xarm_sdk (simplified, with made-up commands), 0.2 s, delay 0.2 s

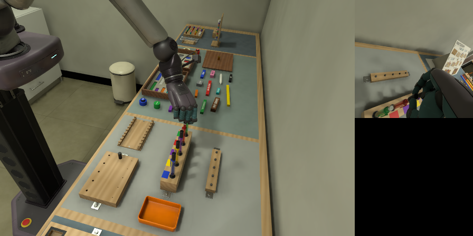R 662 20 158, 3 -5 -100, 70 -71 6, 2, tips 17 34 107, 18 57 109, 7 44 66, -10 41 60, -21 41 54. Base. Camera 752 -544 649, -16 75 -64, 97 25 5
arm.set_servo_cartesian([662.2, 19.8, 158.3, 176.8, 0.4, 44.3])
arm.set_gripper_position(14)
arm.move_thumb(17.4, 33.9, 106.5)
arm.move_index(18.4, 56.6, 108.5)
arm.move_middle(6.8, 44.4, 66.4)
arm.move_ring(-10.2, 41.4, 59.6)
arm.move_little(-21.4, 40.6, 53.9)
base.move(0.0, 0.0, 0.0)

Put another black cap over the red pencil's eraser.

arm.set_servo_cartesian([661.4, 18.8, 140.0, 176.8, 0.4, 44.3])
arm.set_gripper_position(3)
arm.move_middle(6.8, 44.5, 66.5)
arm.move_ring(-10.4, 41.6, 59.4)
arm.move_little(-20.9, 40.5, 53.8)
base.move(0.0, -0.1, 0.0)
